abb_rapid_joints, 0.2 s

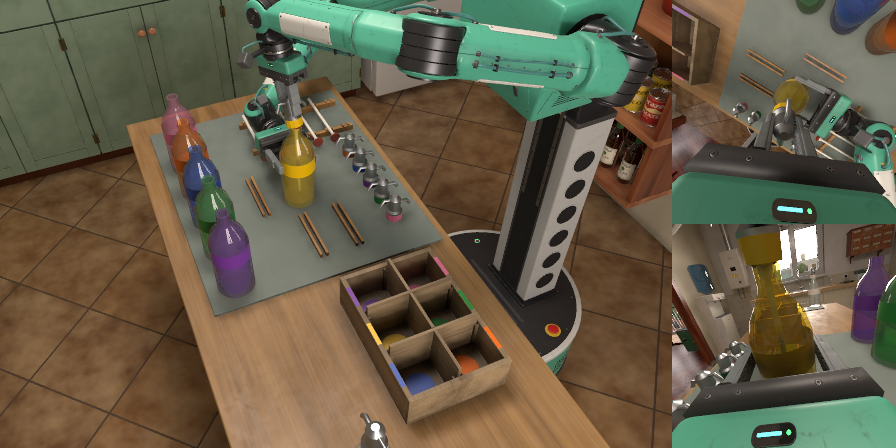R joints 57 42 -81 82 -10 54 -111, 603 -80 118, -6 100 1, 100 6 0, 79. L joints 108 -6 -107 66 -68 94 83, 604 -93 258, -6 23 -97, 27 -93 -24, 27. Torso joints 700. Base. Camera 979 984 1055, -28 -64 -71, -91 42 -2
T_ROB_R: MoveAbsJ [56.8,42.0,-80.7,81.7,-9.9,54.2,-111.2], vmax, fine, tool0;
T_ROB_R: g_MoveTo 78.9;
T_ROB_L: MoveAbsJ [107.8,-5.7,-107.3,65.7,-67.8,94.1,83.2], vmax, fine, tool0;
T_ROB_L: g_MoveTo 26.7;
Set_torso [699.7];
Set_base [0.0,0.0,0.0];

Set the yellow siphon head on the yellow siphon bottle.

T_ROB_R: MoveAbsJ [56.7,42.0,-80.6,81.7,-9.9,54.2,-111.3], vmax, fine, tool0;
T_ROB_R: g_MoveTo 68.8;
T_ROB_L: MoveAbsJ [107.6,-5.1,-107.5,66.7,-68.0,93.7,83.5], vmax, fine, tool0;
T_ROB_L: g_MoveTo 0.3;
Set_base [0.1,0.0,0.0];
